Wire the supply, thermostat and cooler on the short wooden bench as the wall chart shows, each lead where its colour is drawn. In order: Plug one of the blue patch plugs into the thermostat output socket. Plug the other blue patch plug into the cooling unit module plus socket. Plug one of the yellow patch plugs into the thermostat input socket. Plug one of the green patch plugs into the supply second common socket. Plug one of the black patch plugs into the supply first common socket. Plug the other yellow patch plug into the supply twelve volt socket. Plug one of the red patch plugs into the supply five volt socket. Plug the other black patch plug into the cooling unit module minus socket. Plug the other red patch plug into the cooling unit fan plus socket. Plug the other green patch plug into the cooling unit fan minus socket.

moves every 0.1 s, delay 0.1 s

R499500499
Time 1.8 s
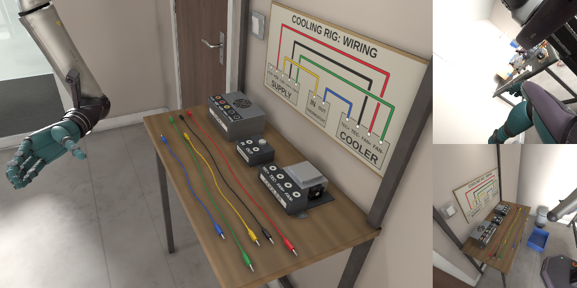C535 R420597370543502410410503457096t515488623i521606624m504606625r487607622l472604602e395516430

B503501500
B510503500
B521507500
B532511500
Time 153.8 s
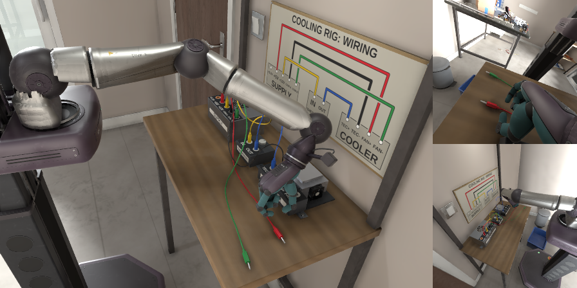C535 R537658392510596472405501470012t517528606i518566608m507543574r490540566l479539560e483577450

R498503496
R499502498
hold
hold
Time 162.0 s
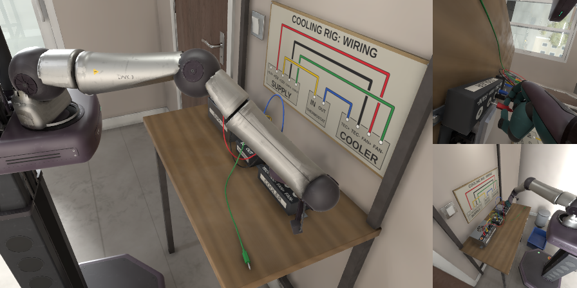C535 R550647423546550573415500553000t517535606i519556608m507545562r490543556l478542551e488569408

R498495499
R498493499
R498492499t502515492i503485491
R499493499t501511495i502489494
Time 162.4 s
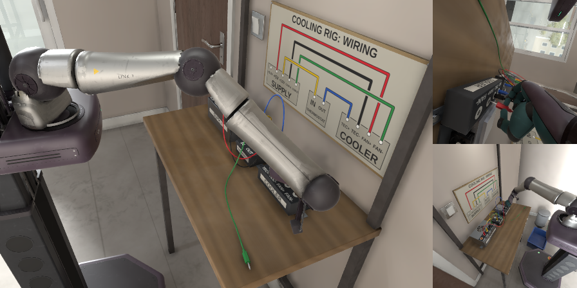C535 R550646423546550573416500554000t519535606i519556608m507545562r490543556l478542551e488567409

Rt501507497i502492496
R499498499
Rt501508496
Ri500492495
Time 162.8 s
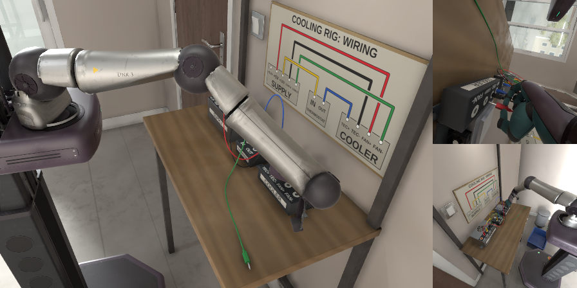C535 R550645423546550573416500554001t518534606i520556608m507545562r490543556l478542551e488567408

R499500500
hold
hold
hold
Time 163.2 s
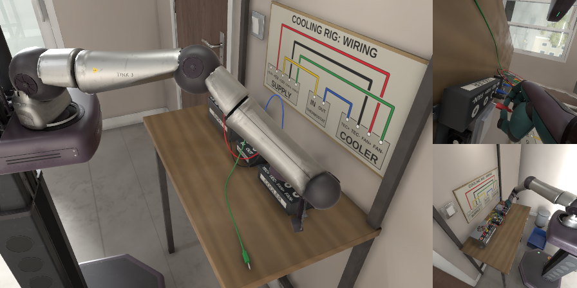C535 R550645422546550573416500554001t518534606i519556608m507545562r490543556l478542551e488567408

R499501500
R499502500
R499504500
R499504500
R499504500
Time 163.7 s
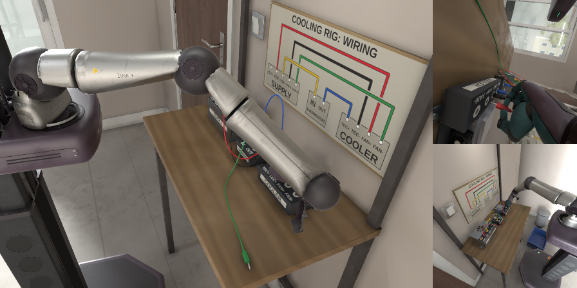C535 R550646422546550573416500554001t518534606i519556608m507545562r490543556l478542551e488568408

R499504500
R499503500
R499502500
hold
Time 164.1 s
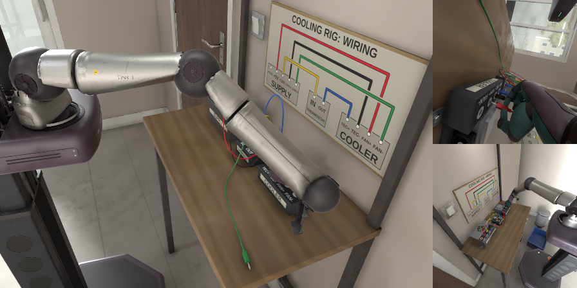C535 R550647422546550573416500554001t518534606i519556608m507545562r490543556l478542551e488569408

hold
hold
R498500498
R497501496
R496503494
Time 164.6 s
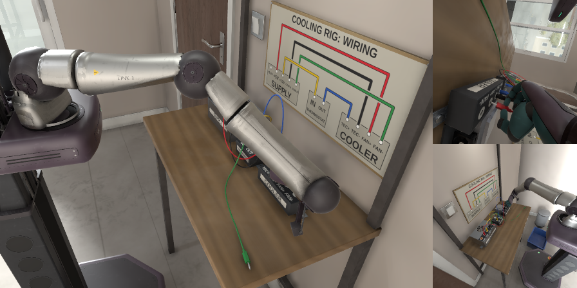C535 R550648422546550573416500554001t518534606i519556608m507545562r490543556l478542551e488569408

R497505495
R498508496t502510495i502490494
R499510498t502512494i502489493
R500511498t503513493i503487492
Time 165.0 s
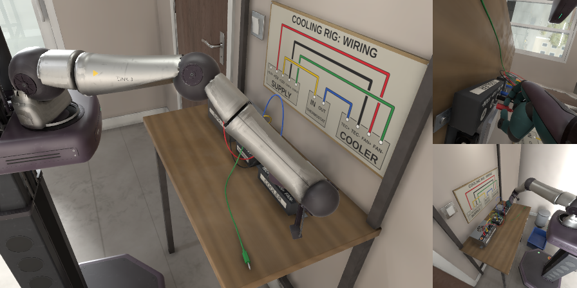C535 R549649421546550573415500553001t517534606i519556608m507545562r490543556l478542551e488571406

R501510498t502515492i502485490
R501511499t503516492i501483488
R501511500t504516492
R500511499
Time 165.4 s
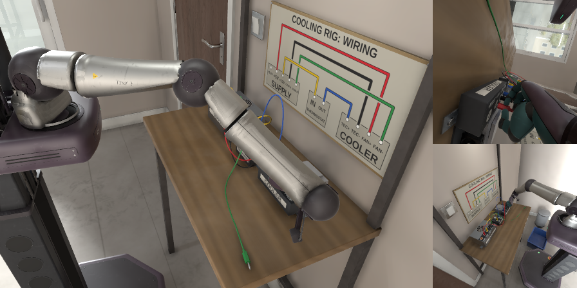C535 R550651420546550573415500553000t516535605i519557608m507545562r490543556l478542551e488573406

R499511498t504516491
R498508500
R497506501
R497504501
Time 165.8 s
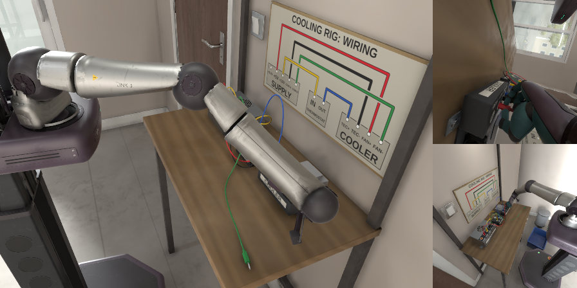C535 R550652420546550573415500553000t516536605i519557608m507545562r490543556l478542551e488575405

R497501501
hold
R498501500
R498501500
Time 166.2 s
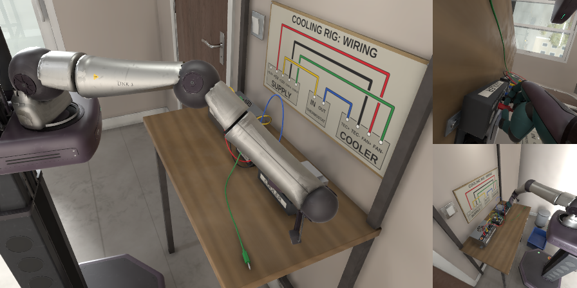C535 R550652420546550573415500553000t516535605i519557608m507545562r490543556l478542551e488573406

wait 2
R498500500
R498498500
hold
R498497500
hold
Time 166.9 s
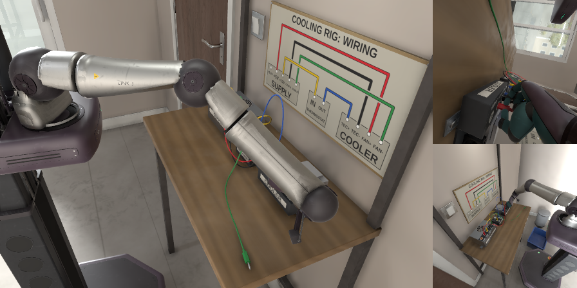C535 R549652420546550573416500554000t517535605i519557608m507545562r490543556l478542551e488573406

hold
hold
Rt501509496i501491495
Rt499500500i500499500
Rt500498500i500502500
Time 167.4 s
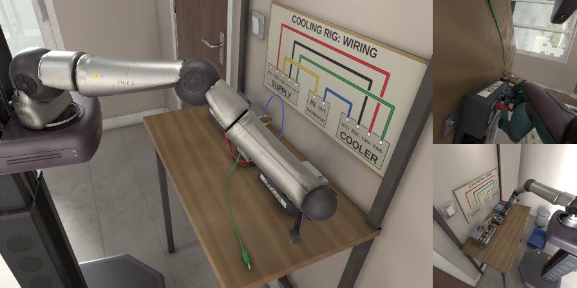C535 R549652420546550573416500553001t517535606i518556608m507545562r490543556l478542551e488573406

Rt500496501i500504500
R499499501t500493499i499509499m500499503r500499502l500499501
Rt500492500m500498507r501496503l501497503
Rt500497500m500499509r500499505l500499504
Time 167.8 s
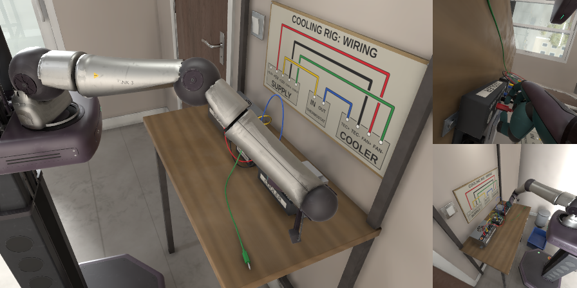C535 R549651420546550573416500553012t517527606i518565608m507543566r490541557l478540552e488572406

Ri500501500r500499504l501499503
Rt501502500m499501504r500501505l501500505
Rm499500503
Rr500500503l500500504
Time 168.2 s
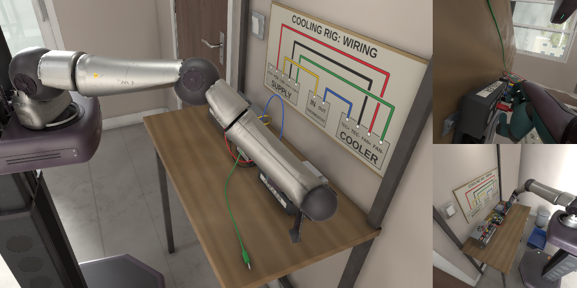C535 R549651420546550573416500554012t517527606i518566608m506543573r490541563l479539558e488572406

R498498499m500500501r500500502l500500502
R496496495
R492492489r500499501
R488490483498499500500r500499501
